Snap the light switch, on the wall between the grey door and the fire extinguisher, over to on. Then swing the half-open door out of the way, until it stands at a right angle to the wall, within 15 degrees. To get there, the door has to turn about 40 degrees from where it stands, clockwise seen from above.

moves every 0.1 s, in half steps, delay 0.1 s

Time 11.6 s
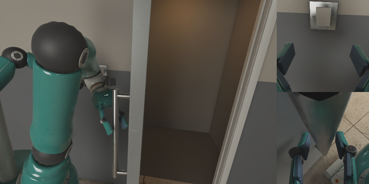C517 R484563361550565444426500433046e463501326 L421555514513500599599500487096e364518419

R468496531518500516500
R465496539523500520500
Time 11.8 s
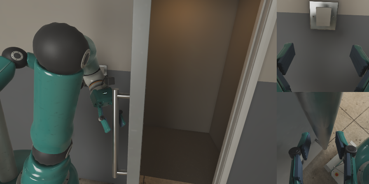C517 R481563364547571448426500433046e464502326 L421555514513500599599500487096e364518419

R464494540524500521521
R464494540523500520500
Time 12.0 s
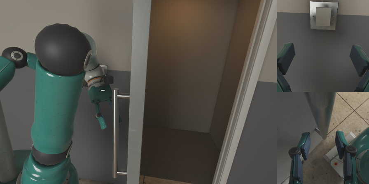C517 R478563368543577453426500433046e465502326 L421555514513500599599500487096e364518419

R464494540523500520540
R464494540523500520540
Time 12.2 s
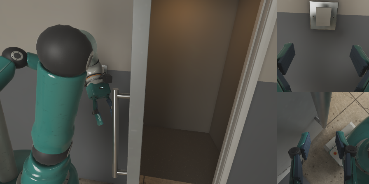C517 R474562372537584460426500433046e466503325 L421555514513500599599500487096e364518419

R466496537521500519540
R475496526516500515530
